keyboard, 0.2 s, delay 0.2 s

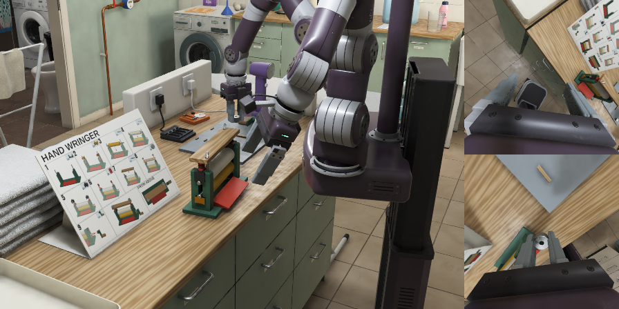R 15 646 1780, 0 100 1, 88 -1 48, 27. L 47 477 1045, -42 89 16, -18 -25 95, 94. Base. Camera 836, 0 40 92, 100 0 0

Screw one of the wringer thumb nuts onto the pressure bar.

R> a13 r15 s35 q6 x27
